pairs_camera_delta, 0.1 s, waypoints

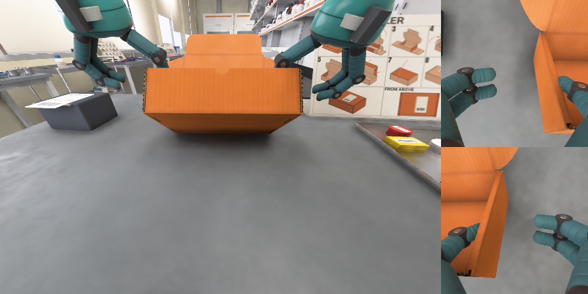R 158 -103 286, -12 58 81, 99 8 9, 58, tips 0 -45 135, 12 30 130, -12 30 130. L -169 -121 291, 1 55 84, 100 4 -4, 75, tips 0 63 138, 12 -29 130, -12 -29 130. Base. Head 0 34. Camera 189, 0 -83 -56

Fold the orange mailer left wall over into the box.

R: position x=+14 y=+43 z=-13 rotation rx=-0.3 ry=+1.3 rz=-0.5 grip=-15 thumb thumb_x=+0 thumb_y=+31 thumb_z=-12 index index_x=+0 index_y=+0 index_z=+0 middle middle_x=+0 middle_y=+0 middle_z=+0 | L: position x=-19 y=+47 z=-9 rotation rx=-0.4 ry=-2.5 rz=+0.3 grip=-16 thumb thumb_x=+0 thumb_y=-31 thumb_z=-3 index index_x=+0 index_y=+0 index_z=+0 middle middle_x=+0 middle_y=+0 middle_z=+0 | base forward=+0 left=+0 turn_left=+0.0 | head pan=+0.1 tilt=-0.1
